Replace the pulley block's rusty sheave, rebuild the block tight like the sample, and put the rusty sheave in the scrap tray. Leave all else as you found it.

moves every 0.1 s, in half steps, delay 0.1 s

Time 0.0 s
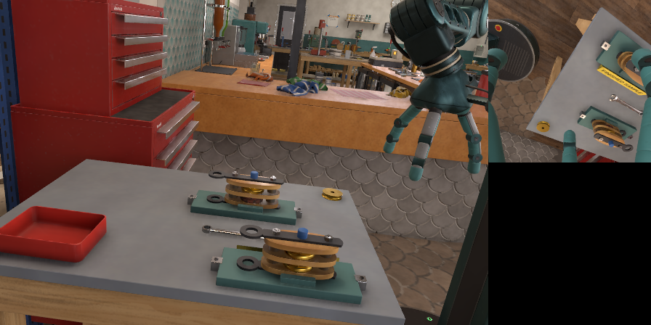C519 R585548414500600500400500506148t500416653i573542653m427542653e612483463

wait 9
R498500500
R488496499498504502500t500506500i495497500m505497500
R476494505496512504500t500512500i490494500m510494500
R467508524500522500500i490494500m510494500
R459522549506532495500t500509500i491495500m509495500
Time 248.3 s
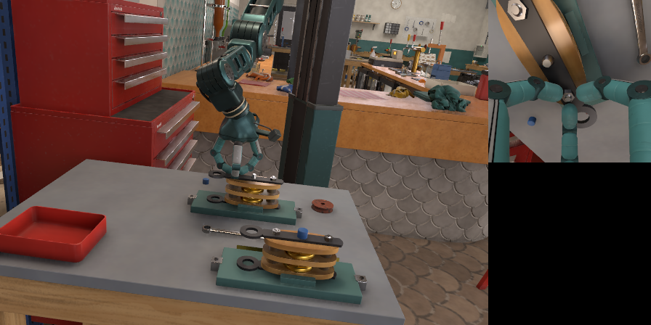C519 R503584471500600500414500448018t500482636i515509636m485508636e504508523

hold
hold
Rt500501500
R500502500500498500500t500505500i496498500m504498500
hold
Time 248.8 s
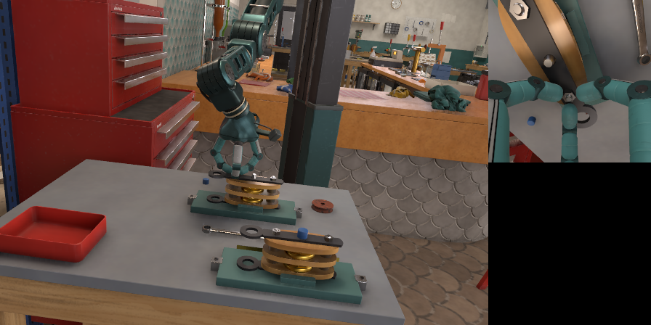C519 R503584471500600500414500448018t500482636i515509636m485508636e504507523

R500502500500498500500t500505500i496497500m504498500
Rt500504500i496497500m504498500
R500500500t500499500i496497500m500500501
R498500500500502500500t500500499i499499499m501499499
R498502500500512500500t500503497i496498496m505497496
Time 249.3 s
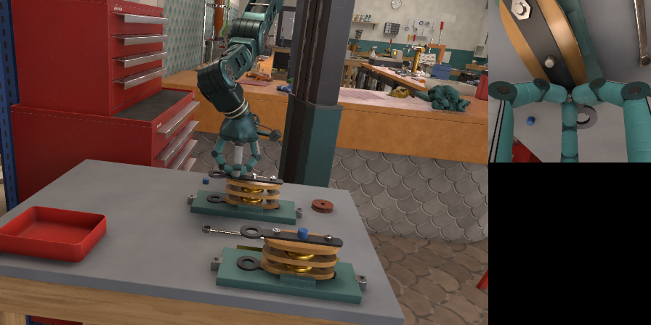C519 R503585471500600500415500447008t500487637i511506637m489507637e504506522

R500502500500522500500t500505498
R500500502500526500500t500504498
R500500502500526500500
R500502500500528500500m505497497
R500502500500528500500t500504498i495497497
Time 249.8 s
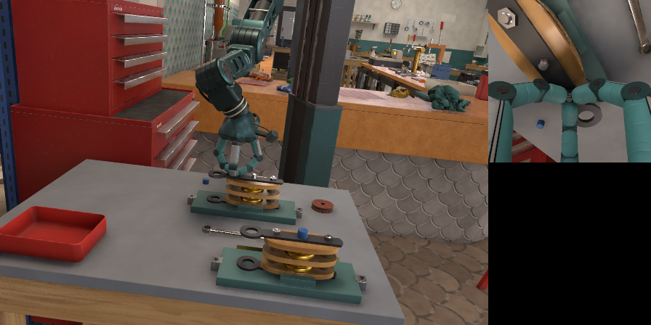C519 R503585471500600500407500463008t500488636i510506636m489506636e504512526

R500502500500528500500m506496496
R500502500500528498500t500505497i494496496m507496495
R500502500500528500500i493496495m507495495
R500502500500526500500t500506496i492495494m508495494
R500502500500526500500
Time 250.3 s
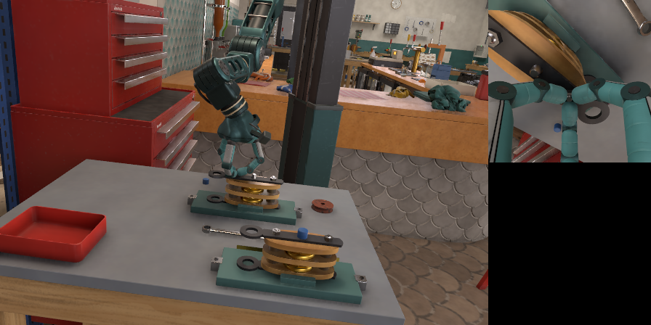C519 R503585471500600500401500487008t500488636i510506636m489506636e504518531

R500502500500528500500t500507496i491494494m509494493
R500502500500528500500t500508495i490494493m510494492
R500502500498528500500
R500502500498528500500i489493491m511493491
R500502500500528500500t500509494m512492491
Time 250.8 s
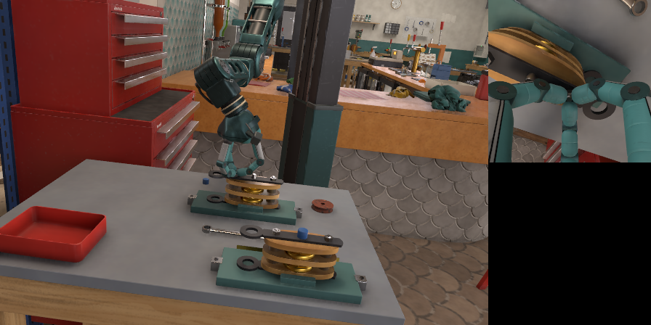C519 R503585471500600500401500515008t500488636i510506636m489506636e505524537

R500502500500528500500i488493491m513492490
R500502500500528500500t500510493i487492490m513492489
R500502500500526500500i487492489m514491488
R500502500500526500500
R500502500500528500500t500511492i485491488m515491487
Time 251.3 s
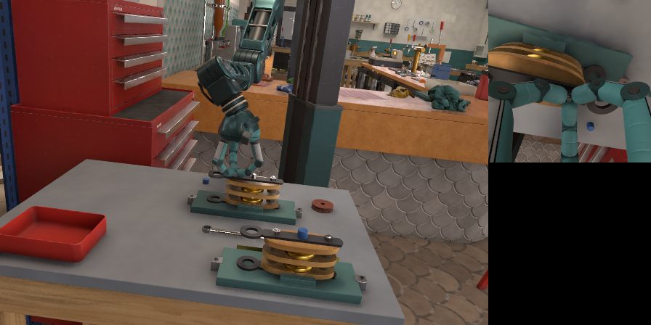C519 R503585471500600500407500536008t500488636i510506636m489506636e506527540

R500502500500528500500
R500502500500528500500t500512491i484490487m516490486
R500502500500528500500t500513490i484490486m517489485
R500502500500528500500
R500502500500528500500t500514490i483489485m518489484
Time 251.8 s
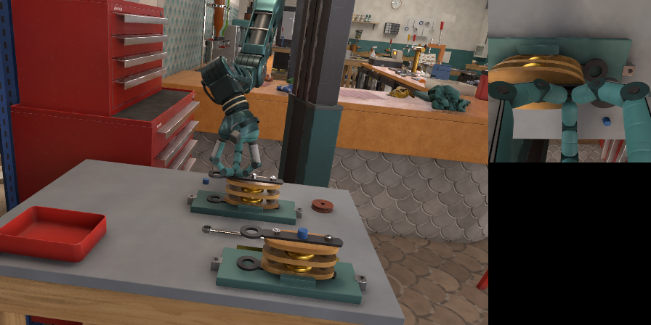C519 R503585471500600500419500558008t500488636i510506636m489506636e507530544

R500502500500528500500t500514489i482489484m518488483
R500502500500528500500
R500502498500528500500t500515488i481489482m519488481
R500502498500528502500i480488482m520488481
R500502498500528502500t500516487i480488481m520487480
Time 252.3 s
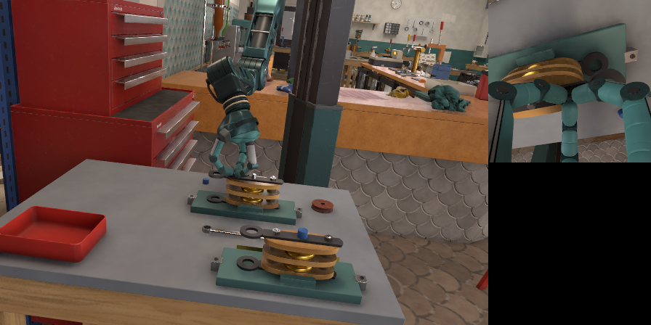C519 R503585471501600500436500577008t500488636i510506636m489506636e509533548

R500502498500528500500i479488480m521487479
R500502498500528500500
R500502498500530500500t500517486i478487479m522486478
R500502498500530500500
R500502498500530500500t500518485i477486477m523486476
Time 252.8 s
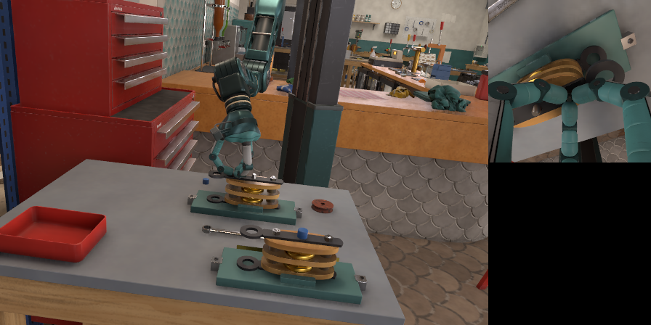C519 R503585471500600500457500590008t500488636i510506636m489506636e511534550

R500502498500530500500
R500502498500528500500t500519484i476486476m524485475
R500502498500528500500i476486475m524485474
R500502498500530500500t500520483i475485474m525485473
R500502498500530500500
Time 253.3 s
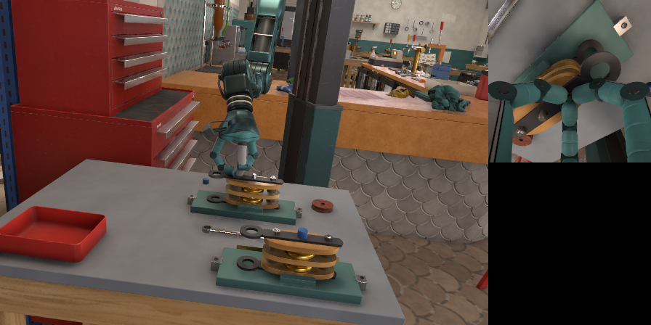C519 R503585471500600500480500598008t500488636i511506637m489506637e513536552

R500502500500528500500t500520482i474485472m526484471
R500504498500520500500
Rt500521481i473484470m527483469
hold
Rt500522480i472484469m528483468
